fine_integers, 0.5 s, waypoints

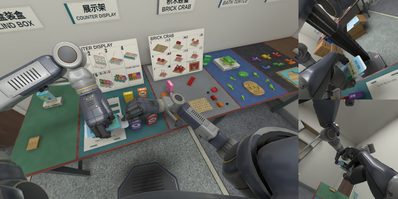R 315 43 213, -21 91 -36, -8 35 93, 3, tips 15 33 125, 16 60 126, 6 44 75, -10 40 66, -21 39 60. L 295 120 233, 0 -9 -100, 97 23 -3, 51, tips 15 -13 124, 23 -79 125, 6 -80 126, -10 -43 56, -22 -42 51. Base. Camera 106 -12 614, 58 -10 -81, -16 -99 0
31544,4344,21340,2843,-24740,-17053,347,1527,3321,12453,1553,5982,12567,636,4355,7473,-957,4024,6637,-2123,3896,6005,29465,12023,23303,19151,24224,-1126,5139,1519,-1329,12442,2337,-7947,12536,650,-7989,12559,-996,-4328,5560,-2164,-4167,5106,0,0,0

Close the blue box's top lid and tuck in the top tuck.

31300,4457,20946,2982,-25588,-15963,43,1532,3766,12403,1615,5440,12508,634,4351,7374,-963,3958,6575,-2123,3896,5905,29457,12041,23308,19155,24228,-1113,3596,1630,-2934,12237,2192,-7132,12444,629,-7326,12439,-1030,-4277,5569,-2125,-4164,5111,2,-4,-1
